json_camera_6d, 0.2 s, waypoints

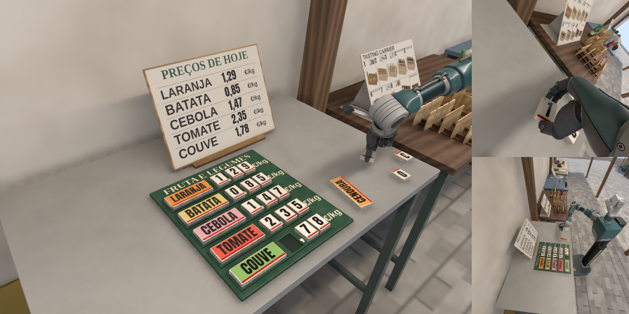R 416 -12 1075, -4 81 58, 47 -50 73, 41, tips 15 18 124, 24 75 125, 6 75 125, -9 40 58, -21 41 53. Base. Camera 1536, 3 -82 -58
{"arm": {"position": [0.416, -0.012, 1.075], "rotation": [-0.884, -0.302, 0.358, 0.466, -0.498, 0.731], "gripper": 0.041, "thumb": [0.015, 0.018, 0.124], "index": [0.024, 0.075, 0.125], "middle": [0.006, 0.075, 0.125], "ring": [-0.009, 0.040, 0.058], "little": [-0.021, 0.041, 0.053]}, "base": [0.000, 0.000, 0.000]}

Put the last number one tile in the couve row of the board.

{"arm": {"position": [0.369, 0.019, 1.029], "rotation": [-0.957, -0.201, 0.211, 0.288, -0.544, 0.788], "gripper": 0.026, "thumb": [0.015, 0.033, 0.121], "index": [0.024, 0.068, 0.124], "middle": [0.006, 0.068, 0.124], "ring": [-0.010, 0.041, 0.057], "little": [-0.021, 0.042, 0.051]}, "base": [0.000, 0.000, 0.000]}
